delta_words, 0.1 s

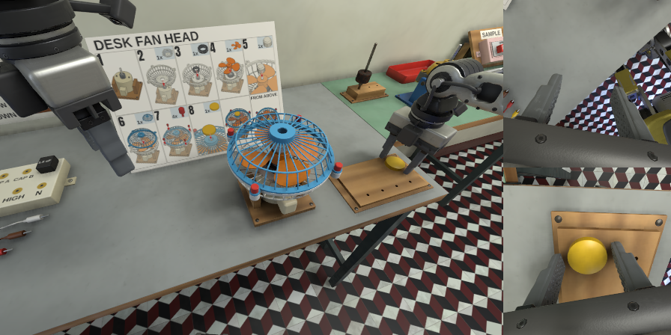R 361 387 383, 0 100 0, 55 0 -83, 56. L -178 186 201, 0 100 0, 75 0 -66, 58. Base. Head 2 47. Camera 413, 0 73 68, 100 0 0

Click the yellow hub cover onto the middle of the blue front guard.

R right 0 close 40 L tipaway 0 B500500500 E499500
